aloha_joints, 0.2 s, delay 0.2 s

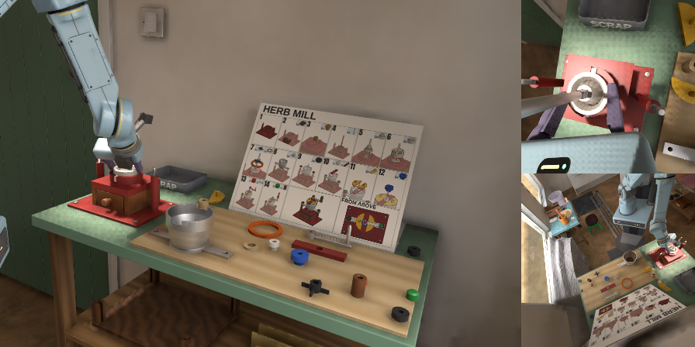R joints -52 39 -11 121 122 33 23, 423 409 106, 25 60 -76, 92 -38 0, 59. Torso joints 481. Base. Camera 409 -626 429, 29 91 -30, 96 -28 7
[-0.902, 0.688, -0.196, 2.115, 2.133, 0.575, 0.397, 0.82, 0.481, 0.000, 0.000, 0.000]

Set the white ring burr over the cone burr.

[-0.896, 0.694, -0.193, 2.113, 2.124, 0.582, 0.393, 1.00, 0.481, 0.000, 0.000, 0.000]
